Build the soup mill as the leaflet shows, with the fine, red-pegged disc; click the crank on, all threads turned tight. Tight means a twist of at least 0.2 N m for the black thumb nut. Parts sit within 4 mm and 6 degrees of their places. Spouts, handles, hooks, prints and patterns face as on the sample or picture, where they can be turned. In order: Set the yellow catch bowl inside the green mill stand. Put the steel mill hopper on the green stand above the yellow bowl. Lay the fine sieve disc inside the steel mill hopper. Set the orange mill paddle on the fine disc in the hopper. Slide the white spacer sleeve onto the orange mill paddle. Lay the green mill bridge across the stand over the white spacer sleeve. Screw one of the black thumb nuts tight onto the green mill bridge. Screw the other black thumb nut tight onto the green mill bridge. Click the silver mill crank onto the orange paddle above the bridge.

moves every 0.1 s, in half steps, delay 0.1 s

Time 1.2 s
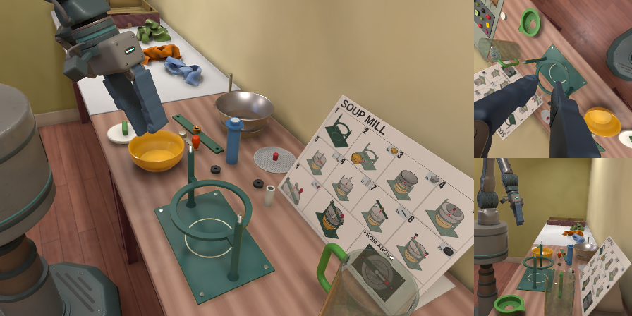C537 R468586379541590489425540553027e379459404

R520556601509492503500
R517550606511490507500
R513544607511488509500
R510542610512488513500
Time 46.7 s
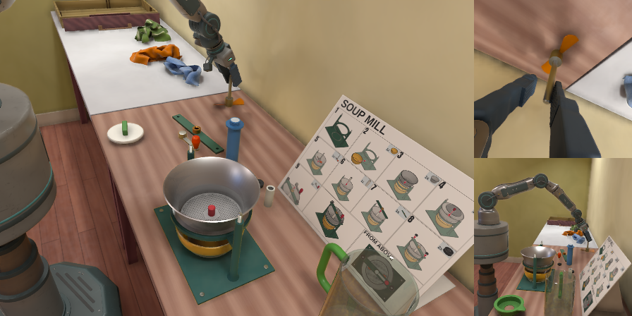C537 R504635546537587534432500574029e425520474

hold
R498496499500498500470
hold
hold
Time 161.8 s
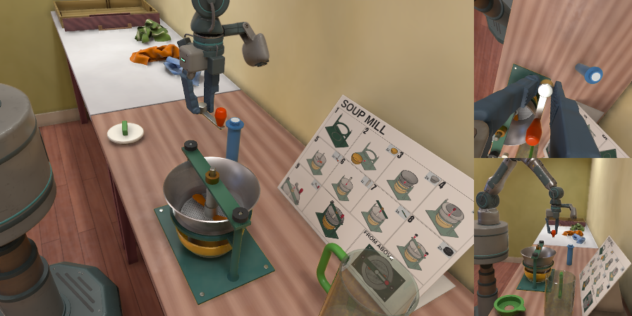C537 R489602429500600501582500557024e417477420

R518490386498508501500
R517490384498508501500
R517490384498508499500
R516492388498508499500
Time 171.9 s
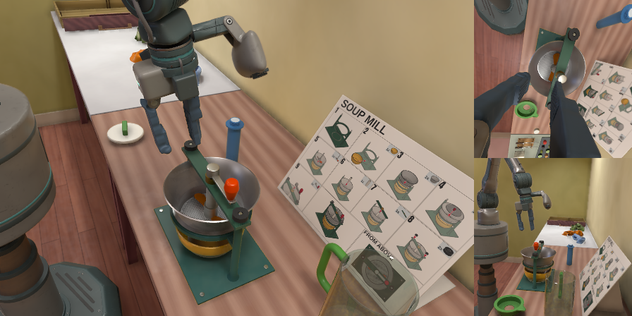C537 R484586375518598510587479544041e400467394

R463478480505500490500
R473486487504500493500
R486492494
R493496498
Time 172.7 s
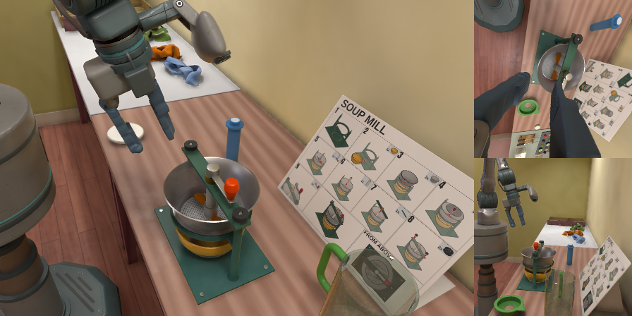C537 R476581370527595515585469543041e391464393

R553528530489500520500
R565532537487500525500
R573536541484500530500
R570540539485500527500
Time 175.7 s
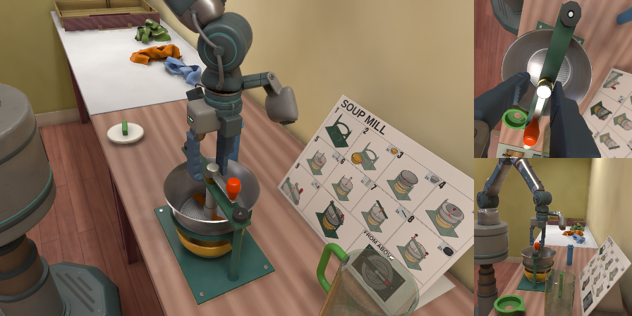C537 R498609382500600500586500551041e425485396

hold
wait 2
R498476501
R501454502501500498500
R494428500
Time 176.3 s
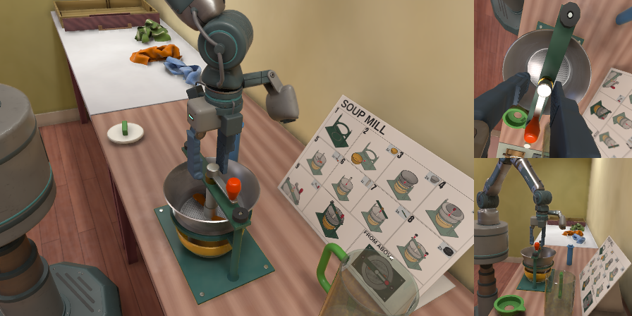C537 R499605383500600501586499551041e423483397

R481418493503500495500
R460422479507500488500
R438436467511500480500
R425450460513500475500
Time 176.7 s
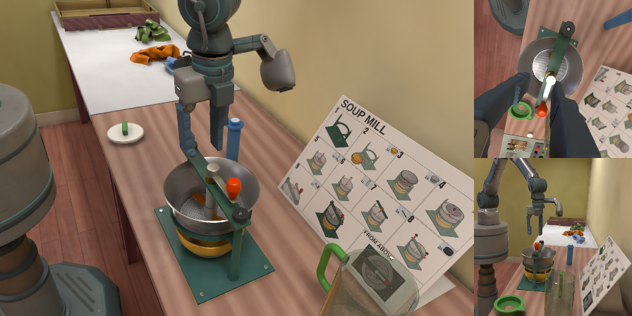C537 R492590379509599505585490551041e410473396

R426458462513500475500
R436466467513500479500
R446470473510500484500
R461478481505500490500
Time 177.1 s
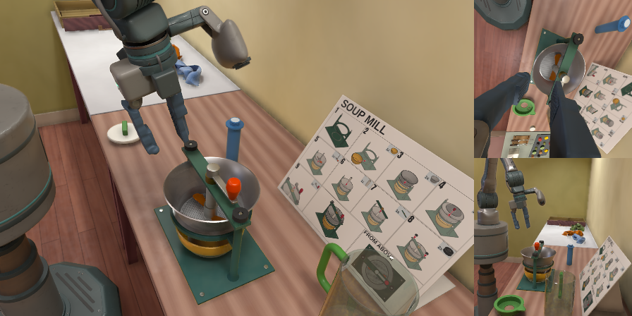C537 R479583372524596514582472549041e393465393

R473486487504500493500
R486492494
hold
hold
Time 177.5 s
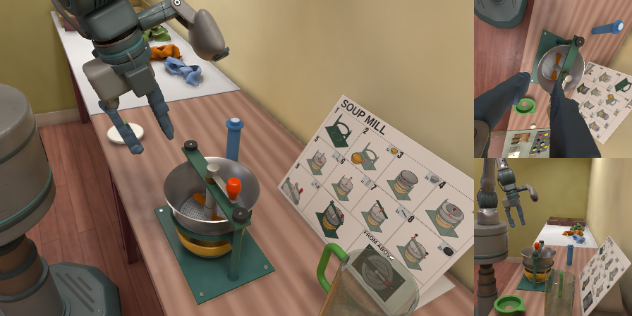C537 R475581370528595516581468549041e389463393

hold
hold
hold
hold
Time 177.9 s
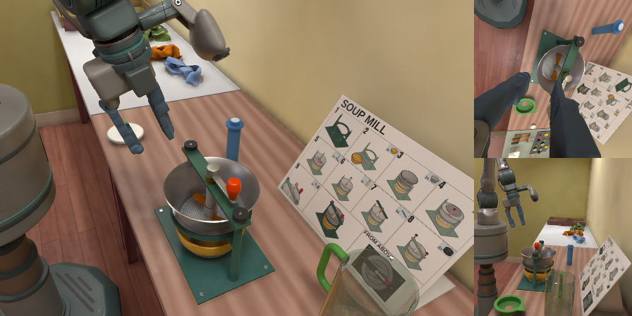C537 R475581370528595515581468549041e389463393

hold
hold
hold
hold
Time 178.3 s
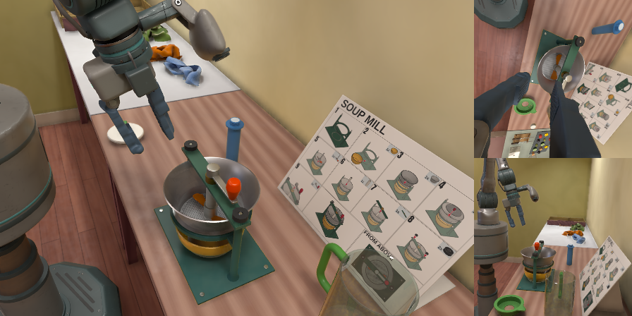C537 R475581370527595515581469549041e389463393

done
